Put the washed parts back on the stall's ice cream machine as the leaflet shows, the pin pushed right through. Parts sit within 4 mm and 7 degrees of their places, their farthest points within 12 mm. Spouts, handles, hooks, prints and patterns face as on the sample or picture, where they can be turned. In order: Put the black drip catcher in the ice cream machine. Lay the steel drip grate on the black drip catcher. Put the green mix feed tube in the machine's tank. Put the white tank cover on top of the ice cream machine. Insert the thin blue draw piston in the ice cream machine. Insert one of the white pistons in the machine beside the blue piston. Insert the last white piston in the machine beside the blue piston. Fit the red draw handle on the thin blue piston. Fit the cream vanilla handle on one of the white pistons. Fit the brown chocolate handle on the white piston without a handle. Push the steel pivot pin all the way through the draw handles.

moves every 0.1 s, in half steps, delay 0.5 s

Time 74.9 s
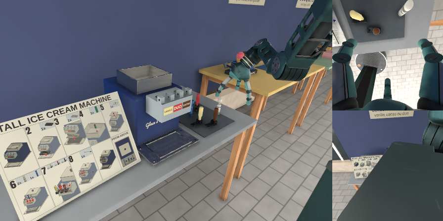C528 R587597482499600509600500508148t500416653i573542653m427542653e600541412

hold
R494500501501496498500t500506500i495497500m505497500
R484498501502488497500t500512500i490494500m510494500
R472498501504480495500t500511500i490494500m510494500
R462498501505472496500t500509500i491495500m509495500
R455496503506468495500t500506500i491495500m509495500
R453496502508466493500t500505500i491495500m509495500
R452496504506466492500t500505500i491495500m509495500
R453496502505464494500t500507500i491495500m509495500
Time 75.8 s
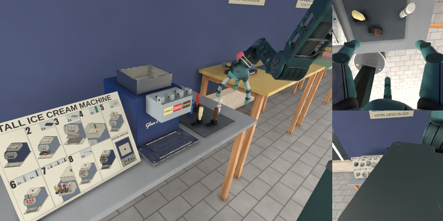C528 R586596482500599510599499514134t500425653i565538653m435538653e599541413

R455496503506466495500t500508500i491495500m509495500
R458498503506468495500t500508500i490494500m510494500
R466496502505474496500t500508500i490494500m510494500
R474496501504482498500t500508500i490494500m510494500
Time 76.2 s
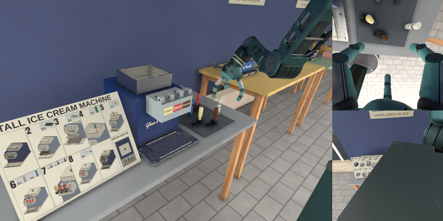C528 R576596483501599515593493536112t500433653i554531653m446531653e595540414

R486498499501490498500t500508500i489494500m511494500
Rt500509500i489494500m511494500
Rt500512500i489494500m511494500
Rt500512500i493496500m507496500
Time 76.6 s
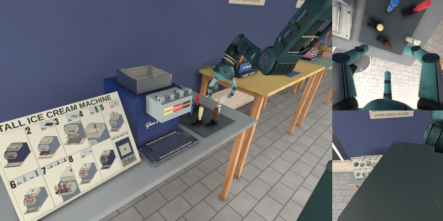C528 R567595484501598520582487556088t500443653i543525653m457525653e591538417

Rt500513499i495497499m505497499
Rt500513499i496498499m504498499
Rt500506498i491495497m509495497
Rt500500501i499500500m501500500
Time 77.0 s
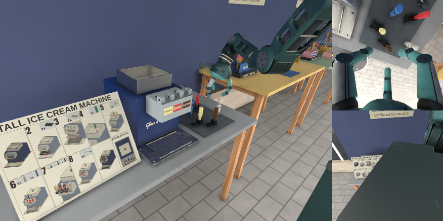C528 R565595484501598521578486561062t500454653i531518653m469518653e589537417

Rt500503501i500500501m500500501
Rt500511497i489493495m511493495 B505500501
Rt500502500i501500501m499500501 B515500503
Rt500500501i503502501 B526500505
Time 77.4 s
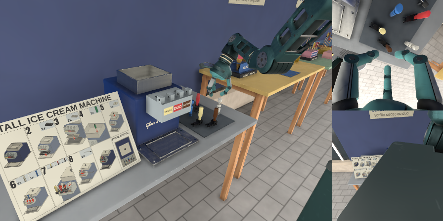C528 R565595484501598521578486561040t500470652i524514652m476514652e589537417

Rt500497502 B536500508
Rm497502501 B546500510
B555501512
B561501513
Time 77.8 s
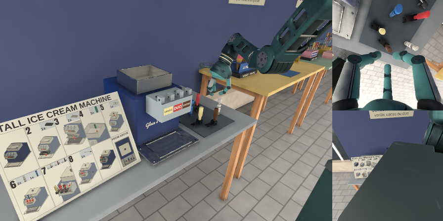C528 R564594485501598521578486561025t500476651i517510650m483510650e589537418

B566501513
B569501513
B571501514
B571501514
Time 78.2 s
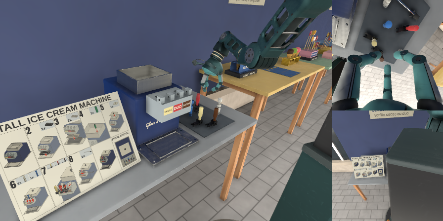C528 R556595499500598521577486563036t500474653i522513652m478513653e583537431

B569501513
B565501513
B559501512
B553501511
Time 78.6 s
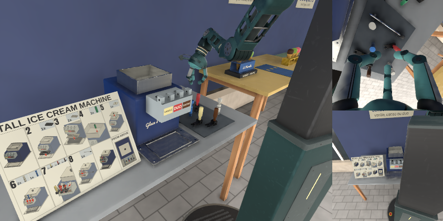C528 R540595523500598521574486566036t500474653i523513652m477513653e570537455

B545500508
B536500506
B525500505
B514500504
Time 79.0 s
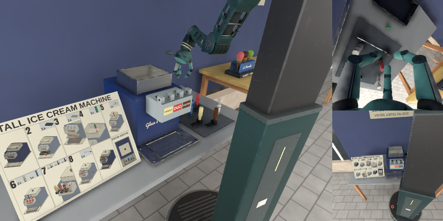C528 R524595547499598521571486569036t500474653i523513652m477513653e556537480

hold
hold
hold
hold
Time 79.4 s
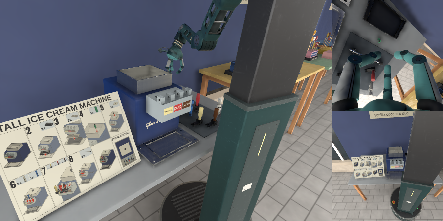C528 R513595561499598521570486570036t500474653i523513652m477513653e546537497

hold
hold
hold
R501500499
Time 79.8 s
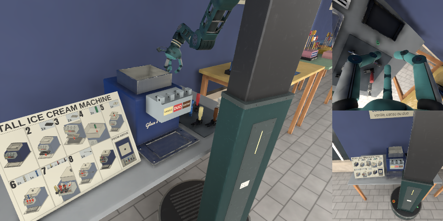C528 R512595562498598521569486571036t500474653i523513652m477513653e544537500

hold
hold
E499499
E484490
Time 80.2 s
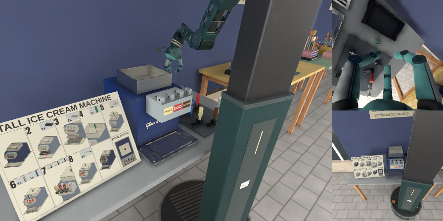C528 R512595563498598521569486571036t500474653i523513652m477513653e544537500

E459474
E436460
E430456
E448467
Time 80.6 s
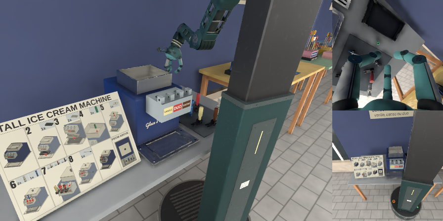C528 R512595563498598521569486571036t500474653i523513652m477513653e544537500

hold
hold
hold
hold
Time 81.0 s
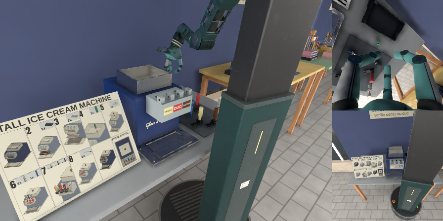C528 R512595563498598521569486571036t500474653i523513652m477513653e544537500

hold
hold
hold
R500508500e500508500
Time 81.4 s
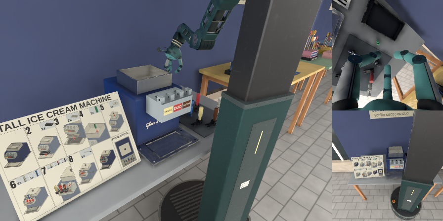C528 R512595563498598521569486571036t500474653i523513652m477513653e544537500

R500520500e500520500
R500536500e500534500
R500548500e500542500
R500556500e500544500
R500550500e500544500
R500542500e500544500
R500542500e500544500
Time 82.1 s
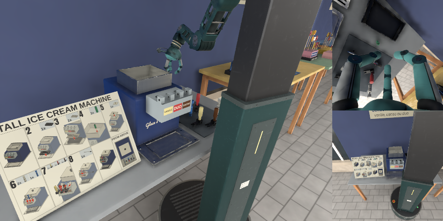C528 R512597563498598521569486571036t500474653i523513652m477513653e544539500

R500542500e500544500
R500542500e500544500
R500542500e500544500
R500540500e500544500
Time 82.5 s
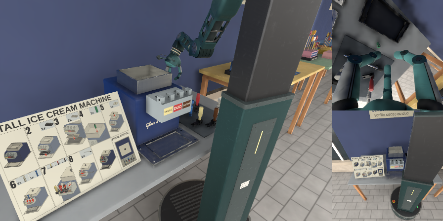C528 R512607563498598521569486571036t500474653i523513652m477513653e544548500

R500532500e500544500
R500518500e500530500
hold
hold
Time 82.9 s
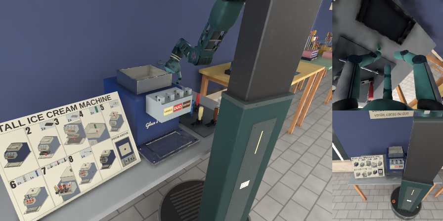C528 R512616563498598521569486571036t500474653i523513652m477513653e544557500

hold
hold
R498502499500498500500
R496502500503492499500
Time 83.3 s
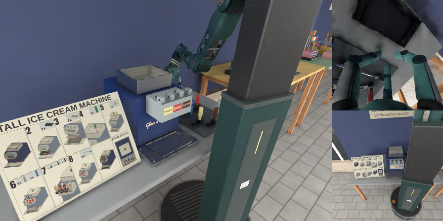C528 R512623563498598521570486571036t500474653i523513652m477513653e544565500

R494504499505486498500
R489506499508476497500
R486508497511470496500
R485510499511466496500
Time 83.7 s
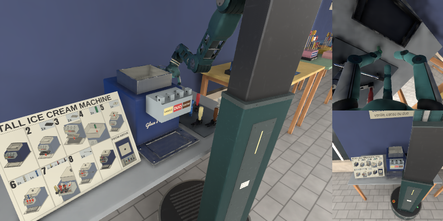C528 R512623563498598521569486571036t500474653i523513652m477513653e544565500

R486510497511466496500
R485510499513464497500
R485510499513464496500
R485510499512466495500
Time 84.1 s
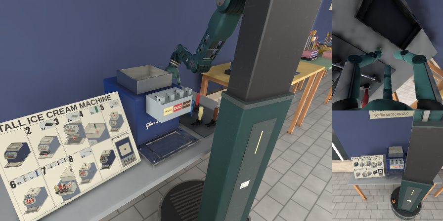C528 R510624563497597525560482578036t500474653i523513652m477513653e544565499

R486508497511466496500
R486508497511464496500
R487510500513464497500
R487510500513466497500
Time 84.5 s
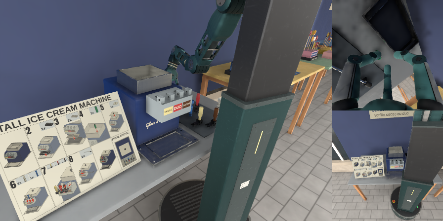C528 R507626563492594532538473589036t500474653i523513652m477513653e542566498

R487510500512466495500
R487508500512464495500
R488508501512464495500
R488508501511466496500
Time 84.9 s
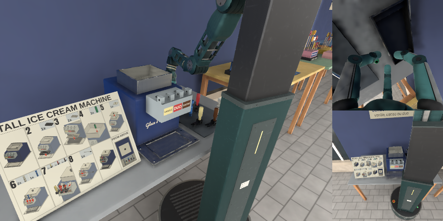C528 R503627562486592537514465593036t500474653i523513652m477513653e540566497

R488510501511466496500
R491510500512464495500
R493510501512464495500
R493508501512466495500
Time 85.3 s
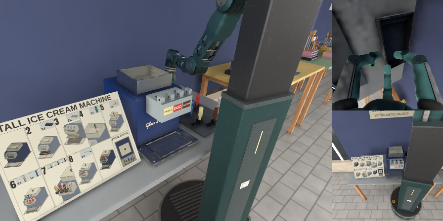C528 R501629563478589540489457590036t500474653i523513652m477513653e539567496

R493508501511466496500
R496508500509466496500
R499508502509470496500
R499506502508478497500
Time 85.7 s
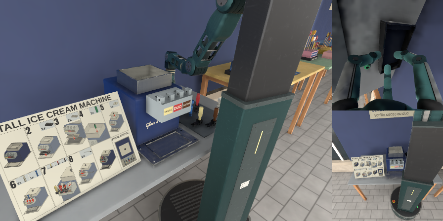C528 R498631563471587541466451580036t500474653i523513652m477513653e538567495

R499504502505484498500
R499500502
hold
hold
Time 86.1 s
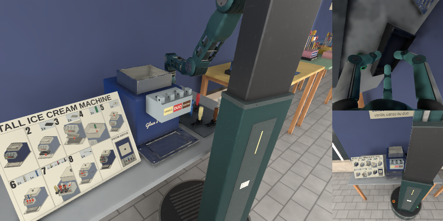C528 R497633563464585539446447566036t500474653i523513652m477513653e538567494

R500512500t500504500i498499500m503498500
R502526501501500498500t500506500i496498500m505497500
R502532501t500506500
R501526503t500506500i496498500m505497500
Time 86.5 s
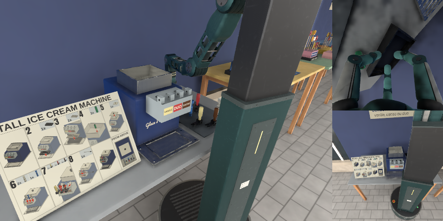C528 R497634563461584538440446558036t500474653i523513652m477513653e538568493

R500518500t500506500i496498500m505497500
R500510500t500506500i496498500m505497500
Rt500501499i496498500m505497499
Ri496498500m505497499
Rt500498500i496498500m505497500
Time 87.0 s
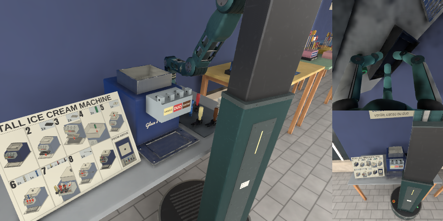C528 R497638563461584538439446558027t500479653i520512652m481511653e538567494

Ri496497500m505497500
Ri496497500m505497500
Ri495497500m506497499
Ri495497500m505497499
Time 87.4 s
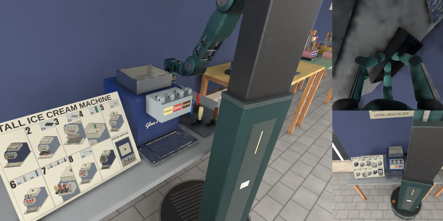C528 R497640563461584538439446558016t500485653i516509652m486508653e538567495

Ri495497500
Rt500501500i496498499m502499499
Rt500505498i495497496m506496496
Rt500506497i494497495m508496495
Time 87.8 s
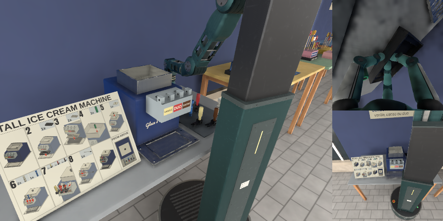C528 R497640564461584538439446558011t500483653i511507653m491505653e538567495

Ri494496496
R500496500
R500492500
R500484500
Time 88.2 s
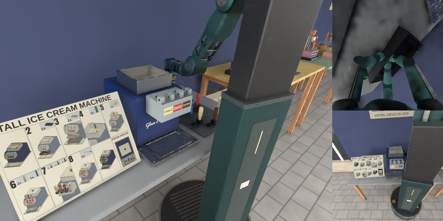C528 R497640563462584538439446558006t500483653i508504654m493504654e538567495

R500476500
R500472500
R501474498
R500484500
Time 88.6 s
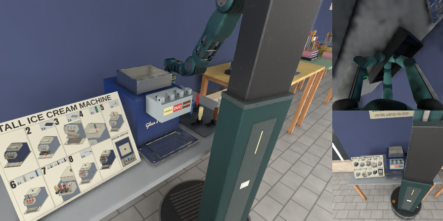C528 R497640563462584538439446558005t500484652i507504652m494503653e538567495

R500494500
hold
hold
R512480495504504502500
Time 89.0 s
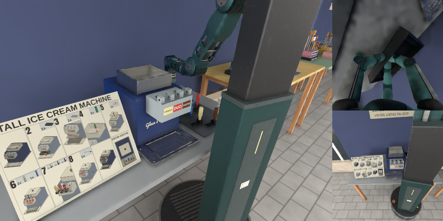C528 R497635563462584538439446558005t500484652i507504652m494503653e538567494

R526462489505508503500
R548448477507512504500
R566444468509516505500
R582450463509518505500
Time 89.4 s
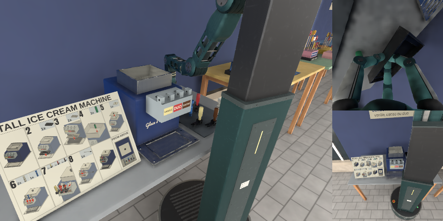C528 R497634563462584538439446558005t500484652i507504652m494503653e538568493

R590458460509518505500
R594466460511516505500
R595472459511516505500
R594476456511518505500
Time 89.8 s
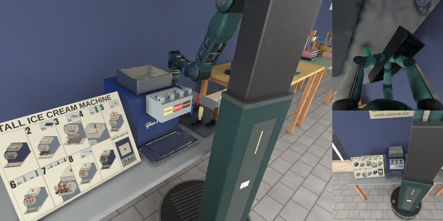C528 R504626560463582543444443560005t500484652i507504652m494503653e542571488

R594476456511520505500
R594476456509520505500
R592476455509520505500
R592480452506522505500
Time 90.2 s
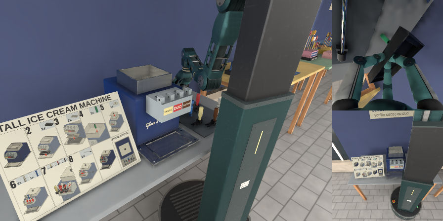C528 R523618552466578553454437562005t500484652i507504652m494503653e552577473

R592484451506524505500
R592488451504524505500
R592490448504524505500
R592492448504526506500
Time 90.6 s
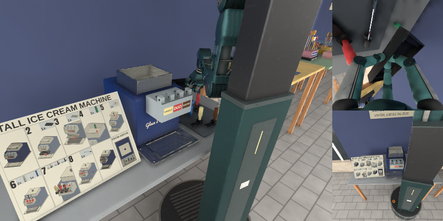C528 R542612543471573562465431564005t500484652i507504652m494503653e558579458

R592496448505526507500
R586498450504524506500
R580498453504524505500
R561498464503518504500
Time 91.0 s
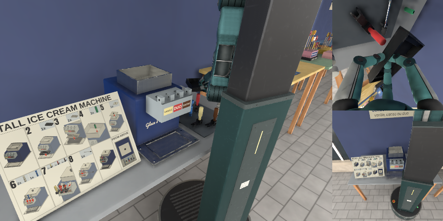C528 R562609533478569569479428566004t500484652i507504652m494503653e556579446

R540498475504512502500
R520498488502508501500
R506500496500504500500
hold
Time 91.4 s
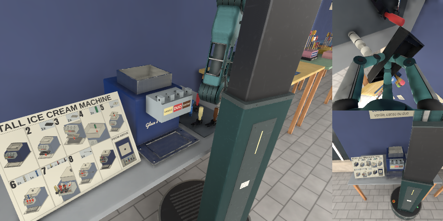C528 R581608523487566574494425566004t500484652i507504652m494503653e549578442

hold
hold
B497500505
B492500514
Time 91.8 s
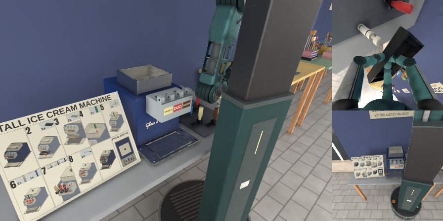C528 R588608518492564576501424565004t500484652i507504652m494503653e546578444

B486500526
B480499537
B475499546
B470499554
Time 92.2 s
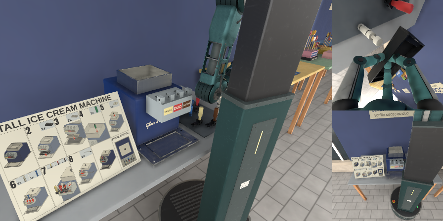C528 R588608518492565576501424565004t500484652i507504652m494503653e546578444

B466498561
B462498570
R500498497 B459497575
B457497579
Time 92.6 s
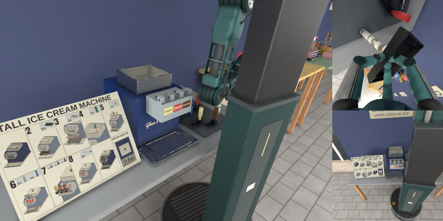C528 R584608514486565575495424565004t500484652i507504652m494503653e548578438

B455496582
B454496583
R501500502 B454496583
B455496581
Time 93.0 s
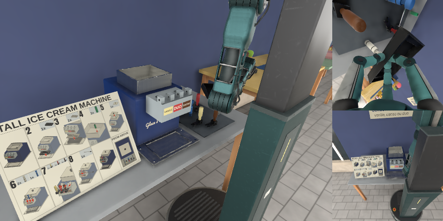C528 R578608504473565571483424563004t500484652i507504652m494503653e555578423

R499500503500498500500 B456496579
B459497575
B462497568
B465497563
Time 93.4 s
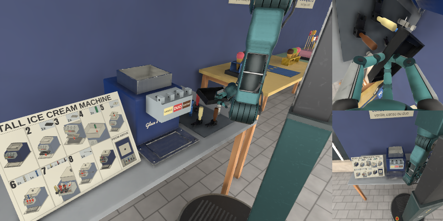C528 R572608488456565563469424557004t500484652i507504652m494503653e569578405

R500500500 B469498556
B474498546
R501500502 B480499537
B486499527
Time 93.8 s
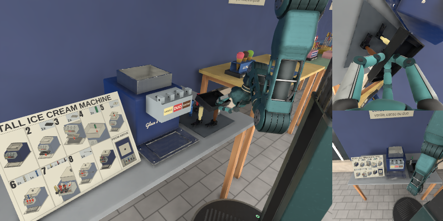C528 R570608473443565551456424548004t500484652i507504652m494503653e586578392

B491499517
R498500500500502500500
R500500500
hold
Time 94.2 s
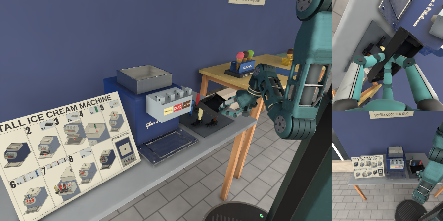C528 R571608463436565541450424541004t500484652i507504652m494503653e601578384

hold
hold
hold
hold
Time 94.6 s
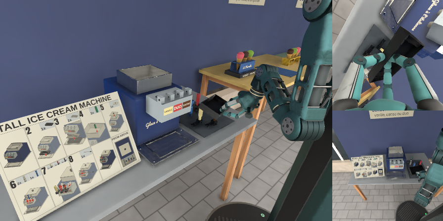C528 R572608460435565539448424539004t500484652i507504652m494503653e606578382

hold
R482510487499502496500
R461520474497506492500
R438530458496508490500
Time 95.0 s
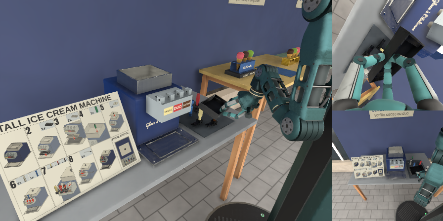C528 R571608460435565539448424539004t500484652i507504652m494503653e605578382

R424536448494508489500
R415540443494508489500
R411538444494508491500
R411538442497508492500
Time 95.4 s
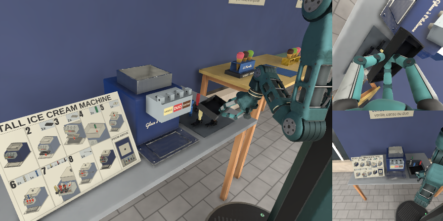C528 R569609459436566539447425540004t500484652i507504652m494503653e606578382

R409538440497508494500
R410538438497508494500
R410538438497510494500
R412538438499512494500
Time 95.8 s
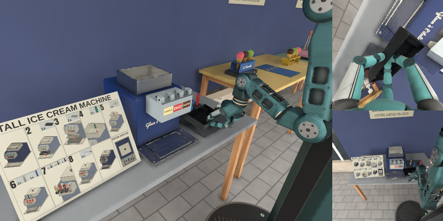C528 R553617448444573541444431546004t500484652i507504652m494503653e616577382

R413538442499512492500
R425534462497512492500
R439528488497512492500
R459520509497508496500
